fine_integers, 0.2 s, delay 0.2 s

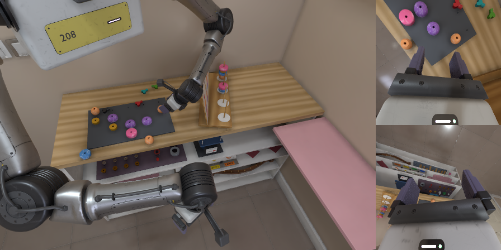R 507 -42 1082, 0 0 -100, 0 -100 0, 94. L 72 216 1008, -63 -22 -74, -33 94 0, 56. Base. Camera 630 -195 1679, -46 45 -76, 69 73 1
50651,-4244,108166,31411,11,7,9400,7206,21550,100787,4068,-23785,1497,5582,0,0,0

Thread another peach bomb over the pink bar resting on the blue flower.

50639,-4273,108136,31416,11,8,9400,6873,11812,95278,2927,-23975,1142,5582,-9,-14,0
